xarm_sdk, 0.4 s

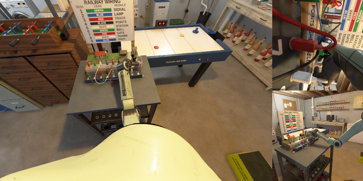R 842 159 74, 61 -62 -49, 76 64 14, 12, tips 22 35 129, 23 78 130, 8 52 89, -13 48 79. Base. Camera 101 15 668, 57 12 -81, 20 -98 0
arm.set_servo_cartesian([841.9, 159.0, 74.1, 164.2, 59.3, 116.6])
arm.set_gripper_position(85)
arm.move_thumb(22.4, 34.6, 129.2)
arm.move_index(23.2, 78.4, 130.2)
arm.move_middle(8.1, 52.1, 89.2)
arm.move_ring(-13.5, 48.4, 79.1)
base.move(0.0, 0.0, 0.0)

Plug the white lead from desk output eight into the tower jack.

arm.set_servo_cartesian([827.0, 171.3, 96.1, 166.2, 59.0, 119.8])
arm.set_gripper_position(79)
arm.move_thumb(22.2, 35.2, 129.2)
arm.move_index(23.0, 77.7, 130.5)
arm.move_middle(8.1, 52.2, 89.4)
arm.move_ring(-13.5, 48.8, 78.6)
base.move(-0.2, 0.0, 0.0)
